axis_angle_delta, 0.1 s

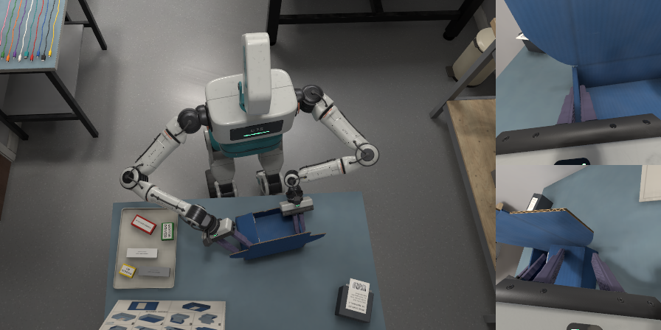R 530 -134 100, 46 57 -68, 0 -77 -64, 63. L 528 113 33, 82 0 -57, 1 -100 0, 9. Base. Camera 814 -216 1654, -37 11 -92, 22 98 2

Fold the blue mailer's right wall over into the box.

right position: 0.1 1.2 -1.5; rotation: -0.74 -0.54 -0.40 6.1; gripper: 6.0
left position: 0.0 0.0 -0.4; rotation: -0.05 -0.97 -0.24 1.7; gripper: 0.0
base: 0.0 0.0 0.0
